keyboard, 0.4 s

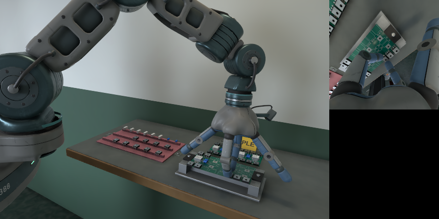R 168 286 505, -3 100 -6, -50 -7 -86, 13, tips 0 -16 157, 123 0 139, 0 16 158, -123 0 139. Base. Camera 341, 1 27 96, 100 -3 0

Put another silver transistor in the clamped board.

> a3 r11 w3
